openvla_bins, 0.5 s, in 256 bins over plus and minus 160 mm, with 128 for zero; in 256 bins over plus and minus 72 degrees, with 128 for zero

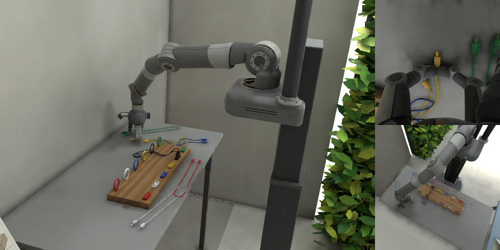R -265 79 2070, -5 93 37, -21 -37 91, 0, tips 0 -12 159, 30 125 157, 0 8 162, -30 125 157. Base. Camera 851, 6 -93 -37

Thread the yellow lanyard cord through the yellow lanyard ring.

130 101 117 128 128 128 0 128 144 117 128 117 136 128 104 109 128 118 136 128 128 128
